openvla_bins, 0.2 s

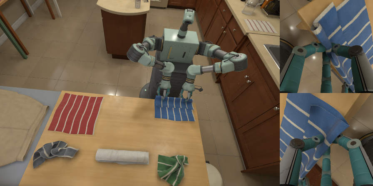R 179 38 1175, -10 92 39, 2 -39 92, 13, tips 0 -14 146, 12 7 146, -13 8 146. L 359 57 1177, -10 92 39, -2 39 -92, 2, tips 0 11 144, 7 -4 143, -7 -4 143. Base. Camera 1848, 7 -57 -82

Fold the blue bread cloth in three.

128 127 129 128 128 128 8 128 131 128 126 127 128 130 127 128 128 127 129 128 128 128 23 128 119 122 118 134 119 138 134 119 128 128 128
